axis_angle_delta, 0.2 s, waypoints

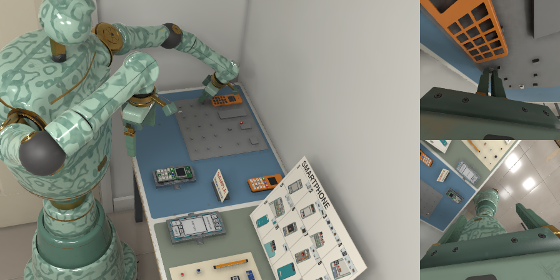R 348 -138 510, 0 0 -100, 0 -100 0, 110. L 277 634 22, -49 3 -87, -7 -100 0, 7. Base. Camera 761 -1052 1465, -18 70 -69, 95 31 7

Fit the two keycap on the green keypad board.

left position: 0.0 -0.1 0.7; rotation: -0.02 0.05 -1.00 0.5; gripper: 0.7
base: 0.0 0.0 0.0
